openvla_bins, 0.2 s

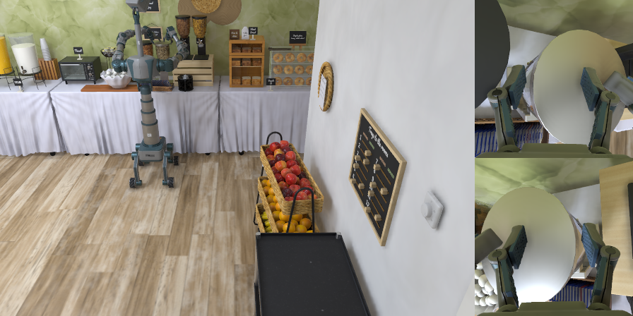R -755 -1258 4047, -30 29 91, 92 33 20, 66. L -872 -1259 4045, 29 29 91, 92 -35 -19, 66. Base. Camera 1384, 0 -87 -50

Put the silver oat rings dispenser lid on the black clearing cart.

128 131 129 128 128 128 175 129 131 129 129 128 128 175 128 128 128
